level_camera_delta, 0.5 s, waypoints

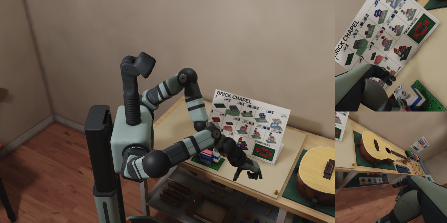R 287 1003 960, 0 100 0, 100 0 7, 61, tips 13 -11 103, 12 89 103, 5 36 62, -8 34 55. L 233 1206 1379, 1 100 2, -52 2 -86, 41, tips 12 -12 104, 20 -65 105, 5 -65 105, -8 -35 49. Base. Camera 1335, -1 58 81, 100 2 0

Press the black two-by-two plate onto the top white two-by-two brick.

R500500500500500500501t500500500i500500500m500500500r500500500 L530390560499563500504t500502500i500497500m500497500r500501507 B500500500
